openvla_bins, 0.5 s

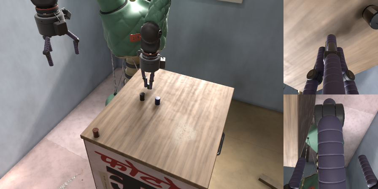R -278 -129 754, 0 77 64, -94 21 -25, 102. L 33 -43 976, 0 77 64, -60 51 -62, 16. Camera 619, 0 -77 -64

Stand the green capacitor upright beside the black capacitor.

128 128 128 128 128 128 255 128 131 131 128 129 128 0
